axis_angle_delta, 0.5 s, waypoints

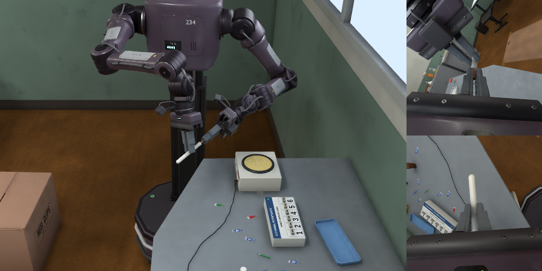R 575 76 217, 30 16 -94, -67 -67 -33, 10. L 524 124 226, 74 -62 -24, -45 -20 -87, 4. Base. Camera 1860 205 1056, -85 -6 -52, -8 100 2

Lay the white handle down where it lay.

right position: 0.1 -0.1 0.0; rotation: -0.75 -0.65 0.08 0.5; gripper: 0.0
left position: -0.1 0.0 0.0; rotation: 0.73 -0.63 -0.27 7.0; gripper: 1.9
base: 0.0 0.0 0.0
